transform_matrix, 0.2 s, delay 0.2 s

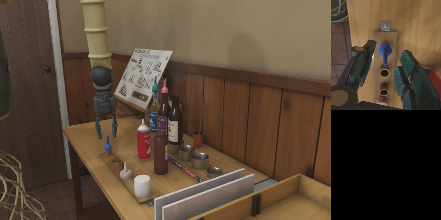R 538 -227 112, 1 0 -100, 99 -12 1, 43. Camera 364 -1266 481, 37 89 -26, 92 -39 -1
matrix: 0.124 0.992 0.006 0.538 0.992 -0.124 0.002 -0.227 0.003 0.005 -1.000 0.112; gripper: 0.043

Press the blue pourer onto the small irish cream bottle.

matrix: 0.125 0.992 0.006 0.538 0.992 -0.125 0.001 -0.227 0.002 0.006 -1.000 0.064; gripper: 0.040
